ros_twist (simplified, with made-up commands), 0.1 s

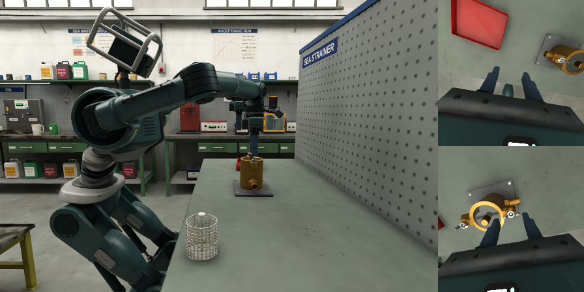R 505 -77 166, -1 -1 -100, -4 -100 1, 48. L 475 198 228, 0 1 -100, -2 -100 -1, 48. Base. Camera 372 -905 315, 1 99 -16, 100 -1 0

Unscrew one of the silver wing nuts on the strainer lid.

right_twist: {linear: {x: 0.001, y: -0.003, z: -0.048}, angular: {x: 0.00, y: 0.00, z: 0.00}}
right_gripper: {position: 0.048}
left_twist: {linear: {x: 0.000, y: 0.000, z: 0.000}, angular: {x: 0.00, y: 0.00, z: 0.00}}
left_gripper: {position: 0.048}
cmd_vel: {linear: {x: 0.000, y: 0.000}, angular: {z: 0.00}}
